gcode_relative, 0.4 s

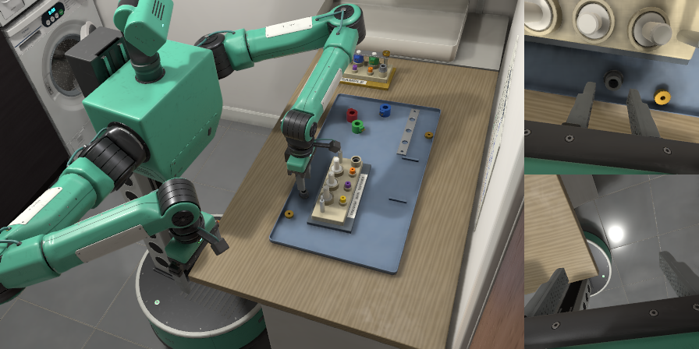R 440 -373 245, 0 0 -100, 0 -100 0, 110. L 450 73 72, 0 1 -100, 14 -99 -1, 38. Base. Camera 956 -796 1161, -42 56 -72, 86 49 -12

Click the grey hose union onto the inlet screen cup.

T1 G91 G1 X0.1 Y0.4 Z0.1
T2 G91 G1 X-1.8 Y-2.1 Z-15.5
